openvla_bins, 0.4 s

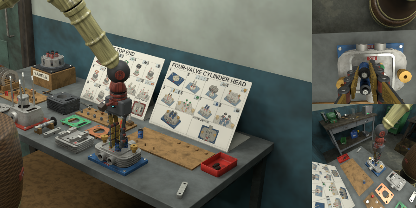R -141 141 1810, -3 92 39, -78 -26 57, 21. Base. Camera 929, 3 -92 -38

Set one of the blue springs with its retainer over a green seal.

128 128 128 128 129 127 71 128 128 128
